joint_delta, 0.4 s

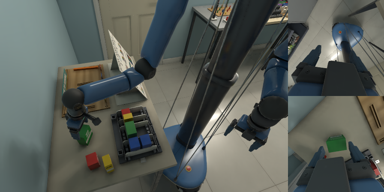R joints 12 16 84 -7 -93 46, 546 -343 109, 8 -14 -99, -85 -52 0, 79. L joints 6 -49 144 0 -96 -6, 150 223 153, 0 0 -100, 0 -100 0, 94. Torso joints 845. Base. Camera 645 98 762, -51 -41 -76, -65 76 3

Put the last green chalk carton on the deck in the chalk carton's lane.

R502494495499518500500 B500500500
